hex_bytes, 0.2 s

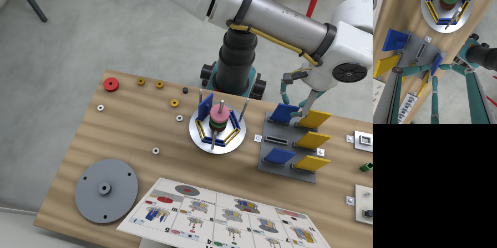R 283 624 331, 0 100 0, 25 0 97, 32, tips 0 -22 200, 19 11 199, -19 11 199. Camera 738, -3 91 41, 100 3 0

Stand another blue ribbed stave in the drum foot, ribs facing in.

803800818800800800D1F800800800800800800800800800
